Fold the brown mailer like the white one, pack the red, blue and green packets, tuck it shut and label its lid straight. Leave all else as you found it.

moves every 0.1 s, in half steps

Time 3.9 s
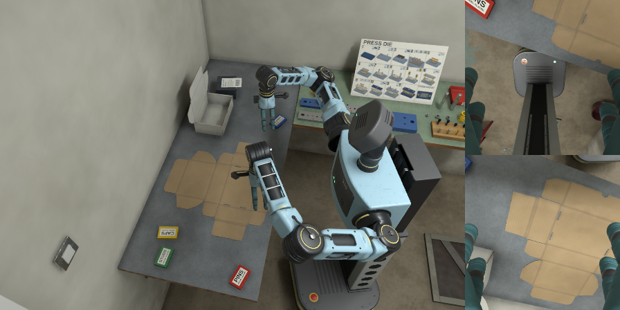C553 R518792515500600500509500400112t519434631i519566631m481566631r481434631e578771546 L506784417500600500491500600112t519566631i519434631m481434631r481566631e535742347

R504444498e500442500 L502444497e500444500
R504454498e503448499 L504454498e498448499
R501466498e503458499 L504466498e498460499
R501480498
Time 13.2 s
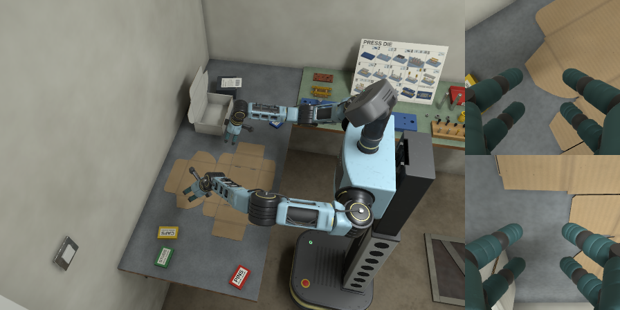C553 R474849535475597507476500403034t519475631i519525631m481525631r481475631e565802523 L437835447450582527563513576034t519525631i519475631m481475631r481526631e510754380

L545572408497430449500
R498498499501500503500 L550568411496430450500
L544554429496440457500
L529534457
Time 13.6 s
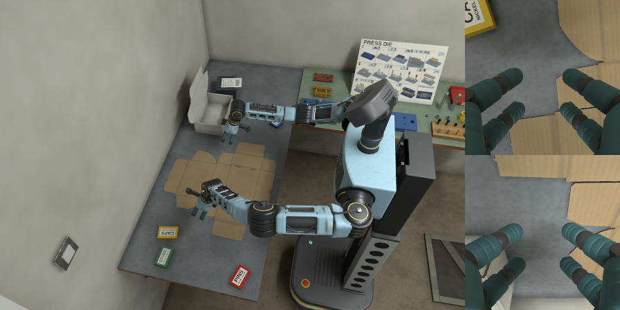C553 R472849535474596507477500403034t519475631i519525631m481525631r481475631e563801523 L445847432469594510531501595034t519525631i519475631m481475631r481526631e509761376

L514514481
hold
hold
hold
hold
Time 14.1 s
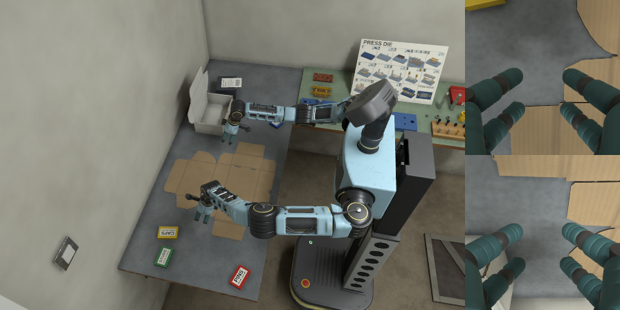C553 R472849535473596507476500403034t519475631i519525631m481525631r481475631e563801523 L447849430473596507524500597034t519525631i519475631m481475631r481526631e509762376

hold
R504498498 L502498497
hold
hold
L504496498
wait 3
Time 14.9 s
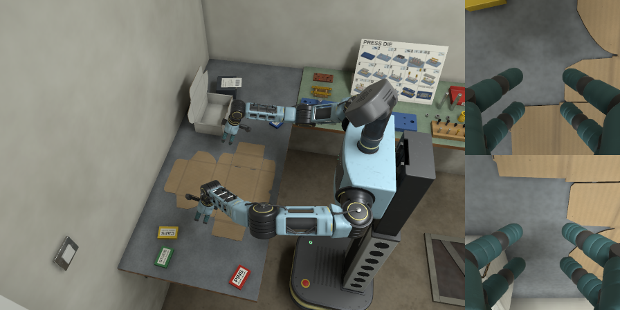C553 R472849535473596507476500403034t519475631i519525631m481525631r481475631e563802523 L447849430473596507524500597034t519525631i519475631m481475631r481526631e509762376

R504524498 L504526498500498500500
R504550498 L504552498
R504570498499500502500 L504572498
R505572496 L503574499
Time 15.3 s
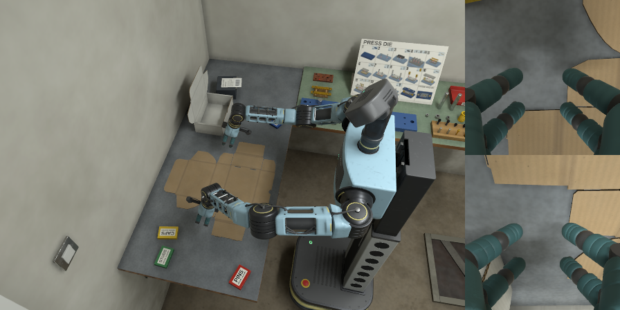C553 R472854535473596507476500403034t519475631i519525631m481525631r481475631e563803521 L447854429473596506523500597034t519525631i519475631m481475631r481526631e510766378

R508560495 L507562497500500500500
R513544494 L514546497
R524526491 L524526491500500500500
R534510486500500500500 L537512485
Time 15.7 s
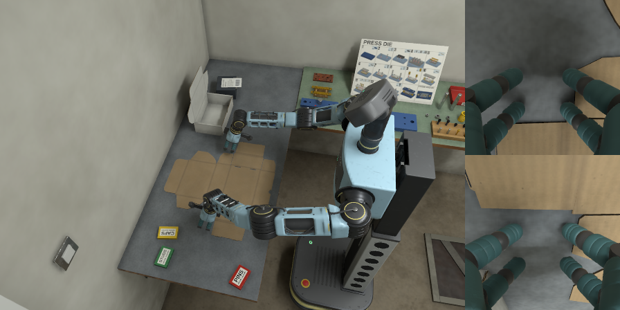C553 R473864535473596506477500403034t519475631i519525631m481525631r481475631e565805520 L448864429474596506523500597034t519525631i519475631m481475631r481526631e511772380

R548502480499500497500 L549504478
R554502474 L556504474499500497500m500499500e497488451
R558502470t500499500i500501500 L559504469e499496445
R559502469499500497500 L560502467499500494500e502496443
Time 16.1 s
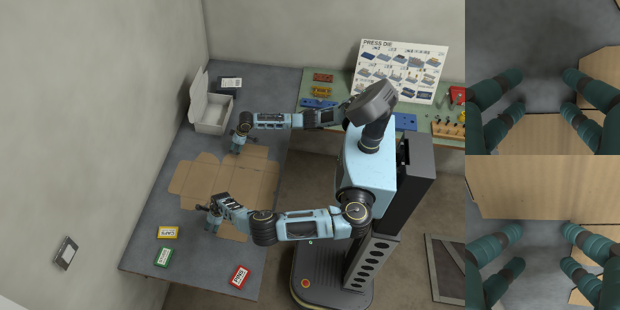C553 R482865531474596506476500403034t518475631i519525631m481525631r481475631e573810522 L456865426474596506523500597034t519525631i519475631m481475631r481526631e510769372

R560502467499500494500 L562502465e503498445
R559502466i500502500 L562502465m500498501e507502443
R559502466 L562502465499500497500e509502444
R559502466498500496500 L560502464499500494500e511506448
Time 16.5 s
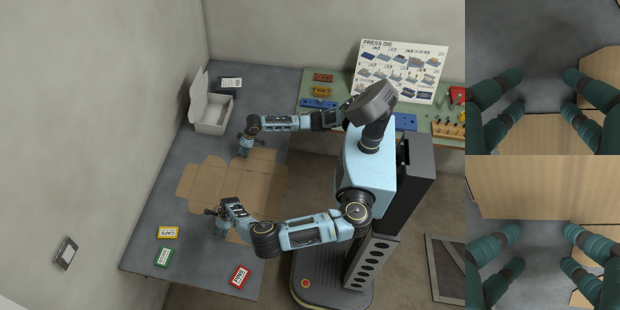C553 R491865526475597506476500403035t518474631i519525631m481525631r481475631e582814524 L466865420476597506523500597034t519525631i519475631m481475631r481526631e511768362

R560502464 L560502464e514510447
R560502464499500494500 L559502466e514510450
R560502464 L560502464499500497500e516512451
R559502466499500494500 L559502466500500496500e520514449
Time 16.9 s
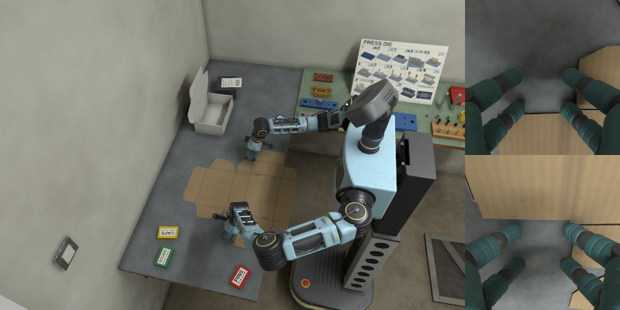C553 R500865521477597506476500403035t518474631i519526631m481525631r481475631e590816525 L474865415477597505523500597034t519525631i519475631m481475631r481526631e513769353

R560502467i500501501 L559502466499500494500
R557502469498500496500t501501501 L558502467
R541502476 L542502477
L525502487
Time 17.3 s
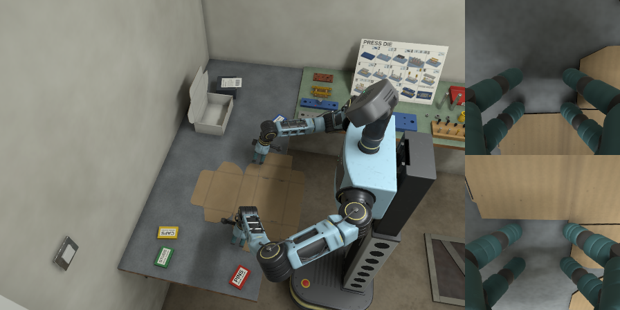C553 R510865515479598505476500403035t519475631i519526631m481525631r481475631e597817525 L485865410479598505523500597034t519525631i519475631m481475631r481526631e516770346

R510502495
Lm500498500r500499500
hold
hold
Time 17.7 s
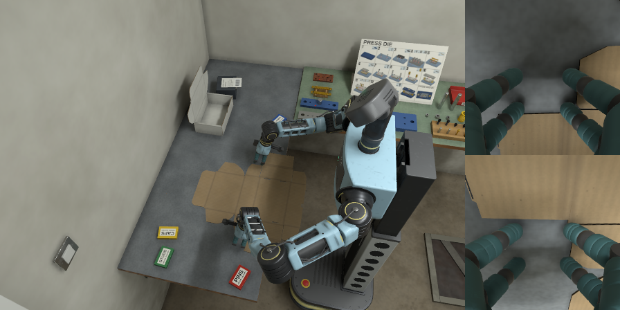C553 R511865514479598505476500403035t519475632i519526632m481525631r481475631e597817525 L485865409480598505523500597034t519525631i519475631m481474631r481526631e517770345

R499486502500500500500t500488500i500511500m500511500r500489500 L496482502503500499500t500512500i500488500m500485500r500512500
R494472501t500472499i500527499m500523500r500477500 L487462506506500499500t500513500i500487500m500482500r500516500
R500464486t500464498i500539497m500531500r500469500 L475448510515500498500t500510500m500487500r500513500
R513470463t500478498i500525498 L470446510526498495500m500497500r500505500
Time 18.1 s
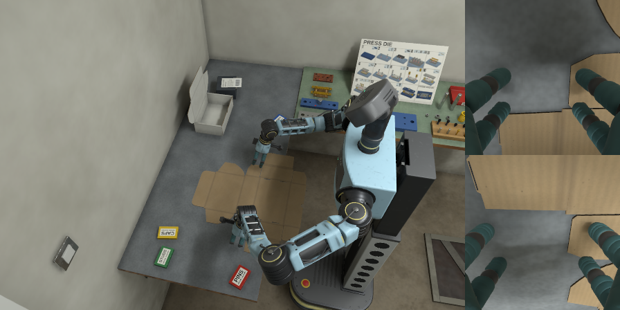C553 R510861513479598505476500403095t519444631i519555631m481549632r481451632e596817526 L483859410481598510523495597058t519537631i519463631m481459631r481539631e517769343

R529480433t500492499i500510499 L469448509536498494500m500502500
R540488416501500503500 L467450508544498494500r500499500
R544492405t500501501i500498501 L468454506545498495500
R547494402 L470460507548498494500
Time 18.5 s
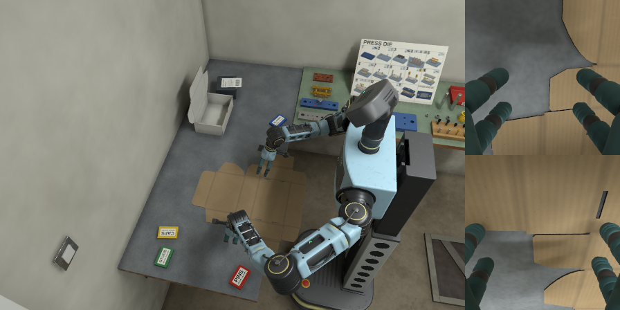C553 R515859502478597505476500403102t519441631i519559631m481558631r481442631e599819523 L478852412484594530521474594059t519538631i519462631m481461631r481539631e521767336

R548494400i500499500e515522460 L475470506548498494500
R549496401499500502500 L480480506548498494500
R548496403 L486490503548498494500
R547496402 L491496504546498493500
